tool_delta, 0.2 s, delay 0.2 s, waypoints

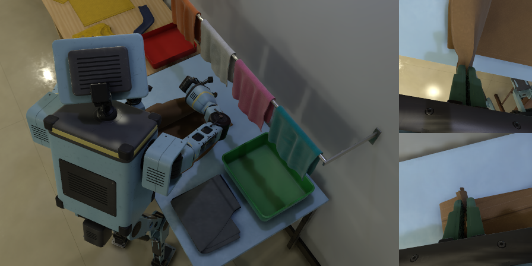R 56 1625 1297, 55 77 32, 51 -1 -86, 6. L -296 1519 1089, 0 100 -1, 51 -1 -86, 2. Base. Camera 1730, 0 84 55, 100 1 0

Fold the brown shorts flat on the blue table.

R500500500500500500501 L500499500500500500498 B467453500
